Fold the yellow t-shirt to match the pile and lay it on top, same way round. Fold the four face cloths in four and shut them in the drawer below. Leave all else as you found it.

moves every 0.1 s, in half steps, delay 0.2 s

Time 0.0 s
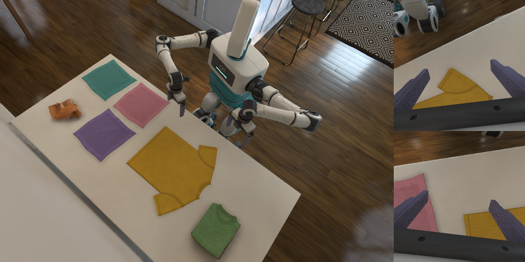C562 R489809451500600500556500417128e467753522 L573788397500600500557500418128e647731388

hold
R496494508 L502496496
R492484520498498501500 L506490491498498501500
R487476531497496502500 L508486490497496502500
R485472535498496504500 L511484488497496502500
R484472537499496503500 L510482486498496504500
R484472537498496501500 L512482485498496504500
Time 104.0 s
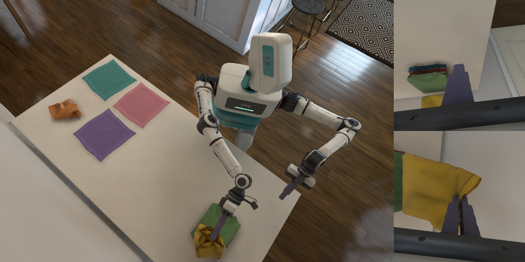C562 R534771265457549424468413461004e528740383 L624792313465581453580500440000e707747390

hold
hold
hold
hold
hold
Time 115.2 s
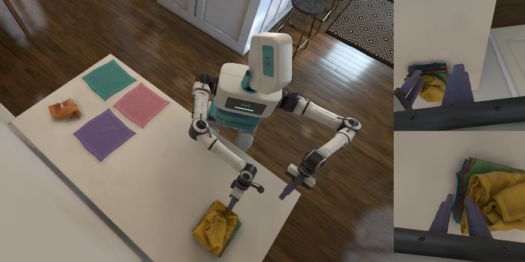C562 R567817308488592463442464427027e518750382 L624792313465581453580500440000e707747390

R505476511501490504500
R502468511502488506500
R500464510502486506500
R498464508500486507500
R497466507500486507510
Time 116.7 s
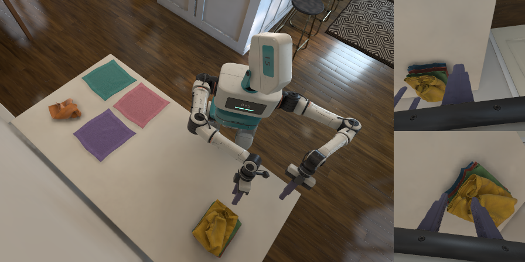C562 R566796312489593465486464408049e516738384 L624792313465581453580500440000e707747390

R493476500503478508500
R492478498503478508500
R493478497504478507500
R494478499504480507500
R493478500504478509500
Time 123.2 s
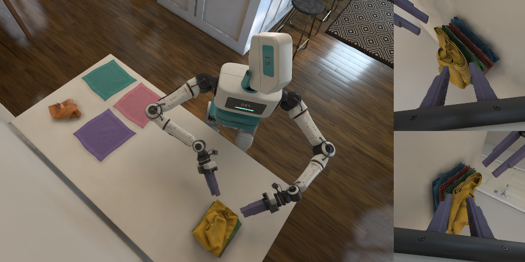C562 R546812319536541416535411472031e461779421 L577810297413540472547585474042e686779373

R500500500
L499502498
R503504493 L493504497501500502500
R505506487 L486506497
R509508484 L482508495
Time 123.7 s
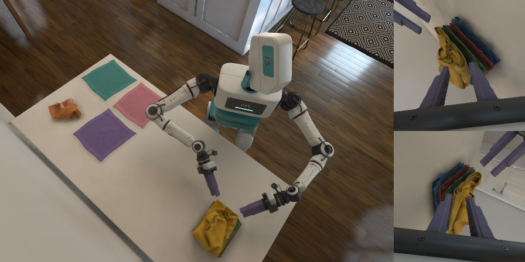C562 R547812318536540416534410472031e462779420 L576810297412539472546585474042e685779373

R509508484 L484508494
R507506486 L484508494
R507506486 L484508494
R506506484 L482508495e486510497
R506508484 L485510496e483516497
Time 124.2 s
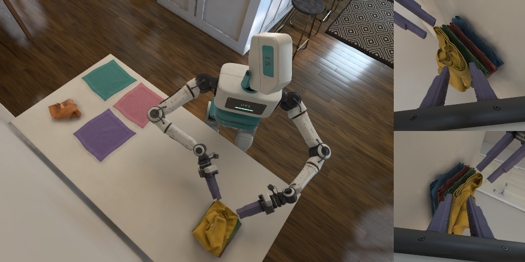C562 R549814314537540416534410472031e465781417 L572812295412539472546585474042e681781371

R506508484 L483512497
R509508484 L481516496
R509508484e513516491 L479518497
R512510485501500497500e512514492 L478520500
R508508487501500497494e509506492 L481520501503502498485
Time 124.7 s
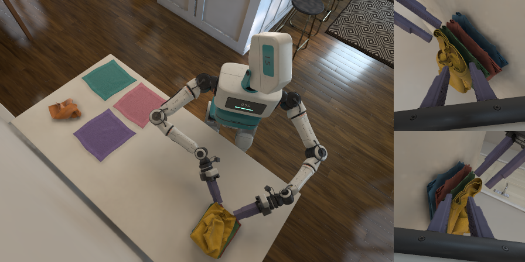C562 R550815310536540416535410472031e467783414 L568812293412538471546585474041e678783369

Re505502494
hold
R502502496
hold
L498502501500500500500
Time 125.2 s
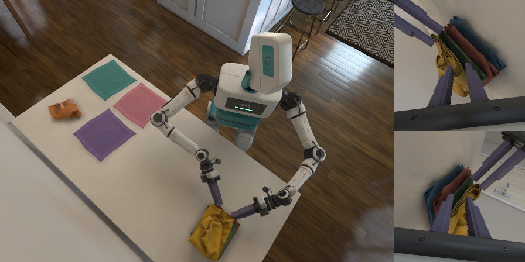C562 R551816309536540416534410472026e468783413 L566815294412539472546585475026e676783369

hold
R500500500500500500491 L498502501500500500491
hold
hold
hold
L500500500
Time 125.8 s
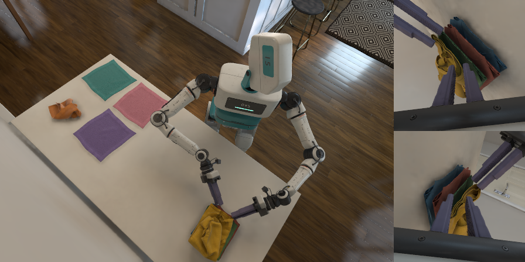C562 R551816309536540416534410472016e468783413 L566815294412539472546585474017e676783369

hold
R500500500500500500492 L500500500500500500492
hold
hold
hold
hold
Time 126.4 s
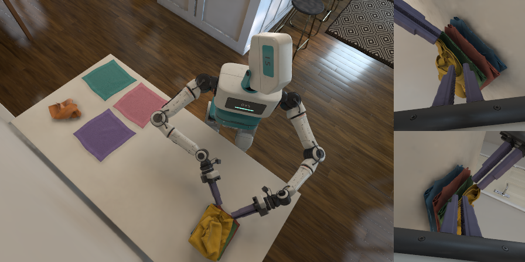C562 R551816309536540416534410472007e468783413 L566815294412539472546585474014e676783369

hold
R500500500500500500493 L500500500500500500492
hold
hold
hold
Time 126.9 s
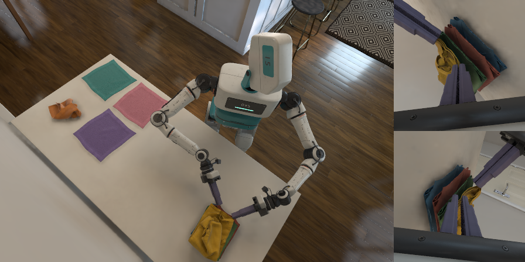C562 R551816309536540416534410472007e468783413 L566815294412539472546585474002e676783369

hold
hold
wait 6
R496486498 L499488496
R492472496501502502500 L500474493
R494468495501502504500 L497468492499500498500
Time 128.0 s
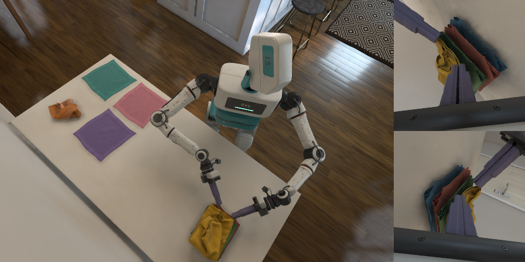C562 R551815309536540416534410472000e468783413 L566814294412539472546585474002e676783369

R494470495501502504500 L497470492
R494470495499504503500 L497470492
R492468496499504503500 L500468493497500499500
R494470495502502503500 L500468493
R493468493501502504500 L499470491
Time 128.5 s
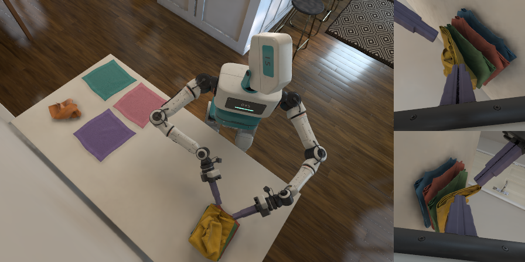C562 R549807307533541415536411471000e468777411 L566806292413540472547584474002e675778367

R494470495499502503500 L497470492499502498500
R494470495499502503500 L497468492
R494468495501504502500 L499468491
R494468495501504502500 L500470493497500499500
R494468495501502504500 L500470493
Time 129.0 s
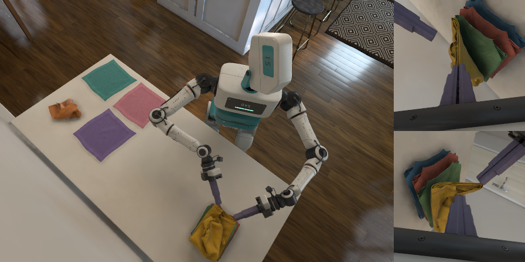C562 R547799306530542414538412470000e468771409 L565798289413540472547584472002e673774365

R495472496501502504500 L498470494
R498482497 L498482497
hold
hold
hold
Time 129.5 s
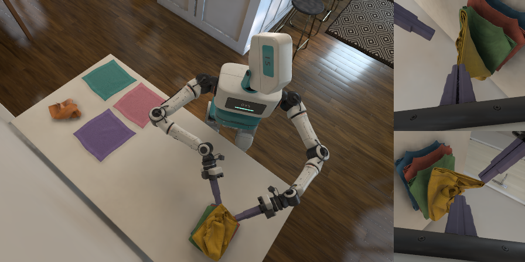C562 R546792305527544414539413468000e468768408 L565791288413540472548583471002e673771364

hold
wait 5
R496508515497498495540 L500504500
R491514530496496491540 L500508500
R489518534495496489540 L498510501
R491518533493494490540 L499510503
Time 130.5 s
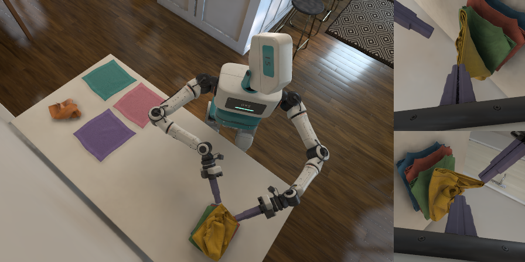C562 R545794309530540414536411471000e465770412 L565792288413540471548583471002e673772364

R493518532493494490540 L501512502
R493516532495496489540 L501512502501500502500
R491518530495496489540 L501512502
R494518526496494491532 L501510502
R496520519497494492500 L499508503
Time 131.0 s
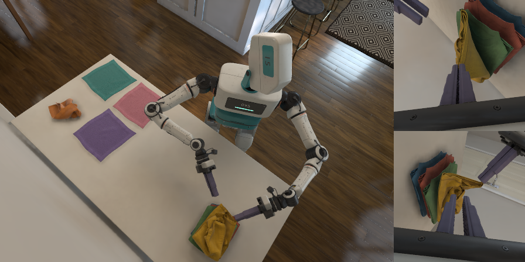C562 R543799317537533413528407477036e460777423 L565795289413539472547584472002e673774365

R497522514497496495500e495524525 L498510501
R500524510497496495500e503536522 L500512500501500502500
R501524504499496496500e505540521 L501510502
R499524503499496496500e507536517 L501510502
R501522504498496497500e505532518 L501510502
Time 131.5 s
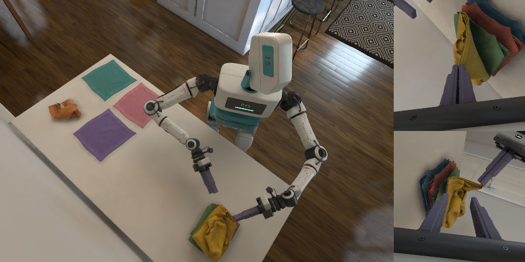C562 R542805320543528415524405480046e459785430 L565798289412539472546584472002e673776365

R502522506497496495500e507528517 L498510501
R503524505498496494500e507526517 L498510501
R501524504499496496500e506524515 L499512503501500502500
R501522504498496497500e505520514 L501510502
R501514502e503512508 L501506502
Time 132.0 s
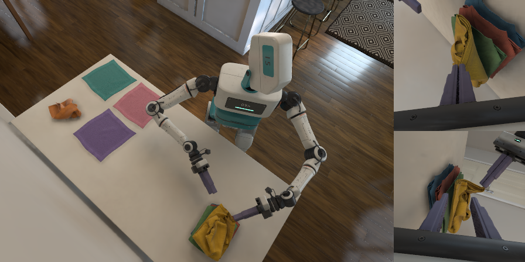C562 R543811322548525416521404483046e460792435 L565801289412538472546585472002e673777366

Re502506503 L500502500
hold
hold
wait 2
R504500495500500500508 L500492500
R506498491499498498500 L503484501
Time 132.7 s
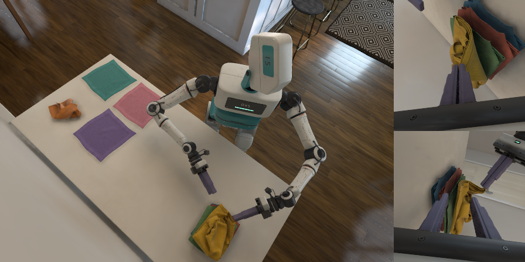C562 R543813322549524416520403484046e461794436 L565802289412538472546585472002e673778366

R507500488e510514493 L503480501
R508500487499500498500 L503480501
R508500487 L502482499
R507498486499500498500 L502482499
R508498487499500498500e513516494 L503480501
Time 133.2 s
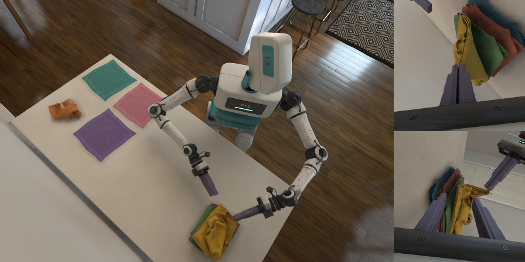C562 R545813319549523416519403485054e463797433 L566797289412538472546585473002e674776366

R508500490499500498500 L503482501
R504500495 L500490500
R501500497 L500498500
hold
hold
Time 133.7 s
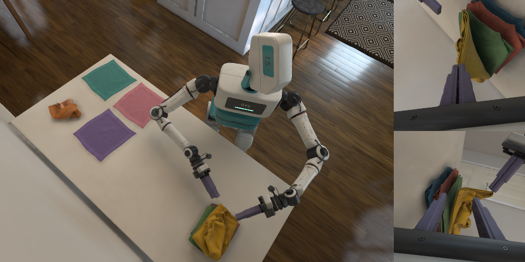C562 R546813317550522416518403485054e465799432 L566794290412538472546585472002e674774365

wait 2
R504500492
R512500485e515512487
R514500481e520518487
R512500482 L502498499
R512500482
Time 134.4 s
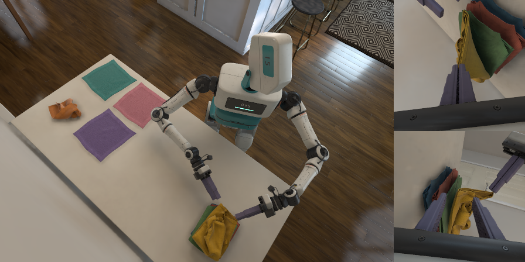C562 R548813314550522416518403485054e468801430 L566794290412538472546585472002e674774365

R512500482
R515500483e520516487
R515500483
R512500482 L500500500501500502500
R512498482e521514488
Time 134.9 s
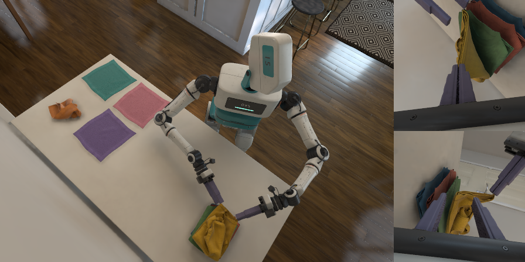C562 R552813308550522416518403485054e473804425 L566793289412538472545585473002e674774365

R512500482499502498500e524518489
R512502482e521512488
R511502480e519506485
R512502482e516504484
R508502490e509502489
